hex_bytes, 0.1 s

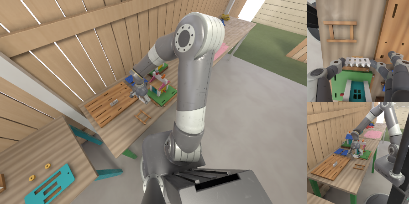R -93 698 474, 0 100 0, -75 -1 66, 68, tips 0 -47 175, 30 95 176, 0 44 178, -30 98 175. Base. Camera 812, 0 84 54, 100 0 0

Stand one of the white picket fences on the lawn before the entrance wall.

77376E7F77FB80066BA7C800800800800800800800800800800800800800800800
